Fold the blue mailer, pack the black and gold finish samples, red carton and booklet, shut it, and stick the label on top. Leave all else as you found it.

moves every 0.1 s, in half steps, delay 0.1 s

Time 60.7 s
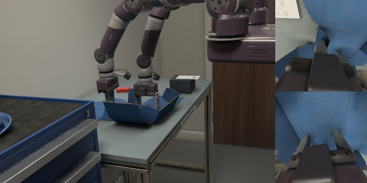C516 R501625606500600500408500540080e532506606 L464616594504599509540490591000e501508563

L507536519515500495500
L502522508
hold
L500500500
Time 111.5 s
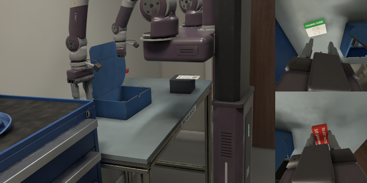C516 R469598706500600500504500600045e503488675 L433600576501600500566499575053e458477565

L395510574499516503500
L393510583501516502500
L395508583501516502500
L410508571501514502500
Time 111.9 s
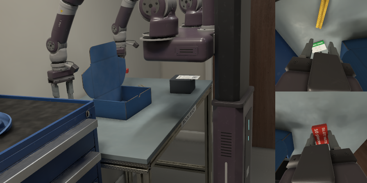C516 R469598706500600500504500600045e503488675 L410602593501600499575500566053e451491572

L430506557502510504500
L460502532502506504500
hold
hold
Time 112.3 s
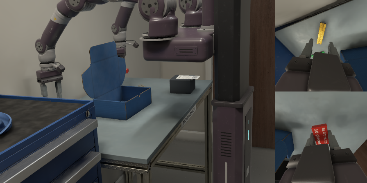C516 R469598706500600500504500600045e503487675 L400603601500600499578500563053e448500576

hold
L498528501502502499500
L495558503
L495572503500502500500
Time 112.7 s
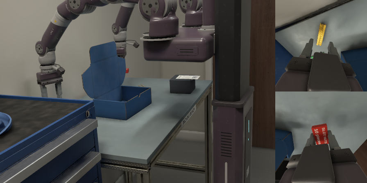C516 R469598706500600500504500600045e503488675 L400610601501600500579500562053e447507576

L496572502501504502500
L500562500
L502548499501500502500
L502528499
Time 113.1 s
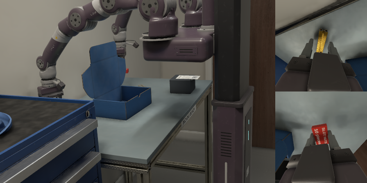C516 R469598706500600500504500600045e503487675 L400623601500600500579500561053e447521576

hold
hold
L503498496500500500467
hold
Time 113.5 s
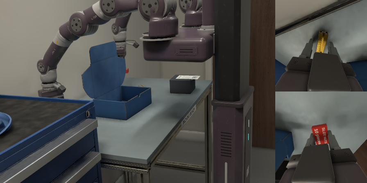C516 R469598706500600500504500600045e503488675 L399625601500600500579500561038e447523576

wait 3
L502498499500500500494
hold
hold
L504466498
L504432498
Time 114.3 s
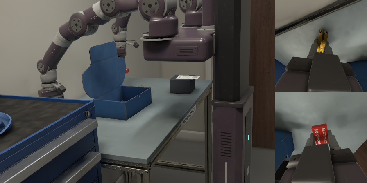C516 R469598706500600500504500600045e503488675 L400624601500600500579500561025e447520576

L503406496
L506396490500498500500
L520408473500488500500
L536432450499474498500
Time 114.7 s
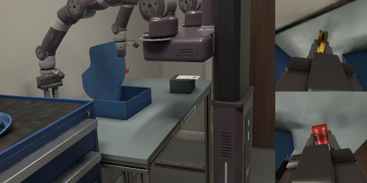C516 R469598706500600500504500600045e503488675 L400605600499600500578501562025e448498575

L551462421499460498500
L564484401499450498500
L564494406499452498500
L552496422499462498500
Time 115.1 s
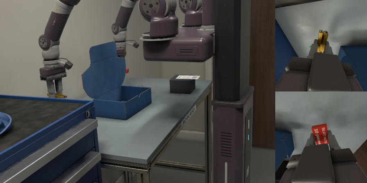C516 R469598706500600500504500600045e503488675 L411598583499600500556500583025e452484565

L530498455499478498500
hold
L503498496
hold
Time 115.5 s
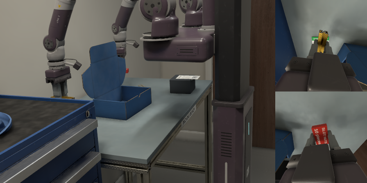C516 R469598706500600500504500600045e503488675 L416598576500600500544500590025e453481562

B499500500
B491497500
B477493500
B463489500
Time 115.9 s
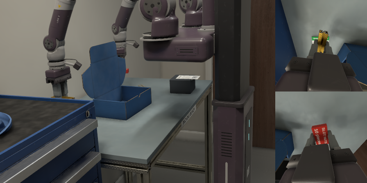C516 R471598706500600500504500600045e508487674 L418599575501600500544500590025e458481562

B454486499
B451484499
B454485499
B464489500
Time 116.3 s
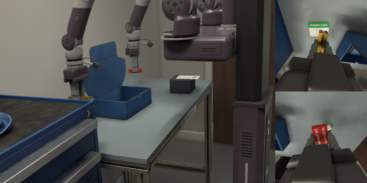C516 R494597702499600500505500600045e529487671 L441597572500600500544500590025e479481559

B478493500
hold
hold
hold
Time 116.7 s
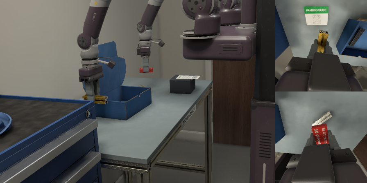C516 R502597701499600500505500600045e535488670 L449598571500600500544500590025e484482558

hold
hold
hold
hold
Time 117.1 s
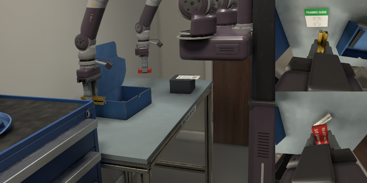C516 R501598701500600500505500600045e535487670 L448598571500600500544500590025e484481558

hold
hold
hold
L516496530
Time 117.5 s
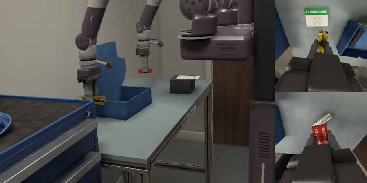C516 R501598701500600500505500600045e535488670 L448598571500600500544500590025e484481558

L534496566
L545496594
L552498610
L555498616
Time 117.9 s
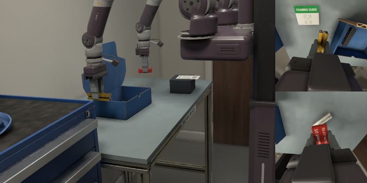C516 R501598701500600500505500600045e535488670 L455598587500600500544500590025e490481570

L555496616
L553496616
L554500614502502499500
L545516596
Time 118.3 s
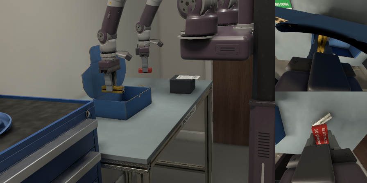C516 R501598701500600500505500600045e535488670 L467598613500600499544501590025e498484585

L534540572
L517572541
L504594514
L500590500
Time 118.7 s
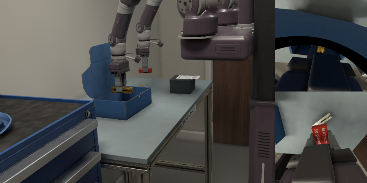C516 R501598702500600500505500600045e535488670 L473610626501600499545500589025e500499593

L501572497
L501544497
L500522496501500502510
L500508496
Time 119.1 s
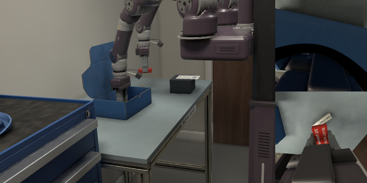C516 R501598702500600500505500600045e535488670 L473623626500600500545500589027e499509594

hold
hold
hold
hold
R503496463500506500500 L501466497
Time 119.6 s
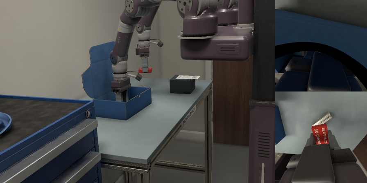C516 R501598702500600500505500600045e535488670 L473624626500600500545500589035e499509594

R501496428500512500500 L501432497
R498494402500518500500 L500408491500502500500
R492494384500520500500 L498402481500508500540
R481494381500520500500 L488422452500522500540
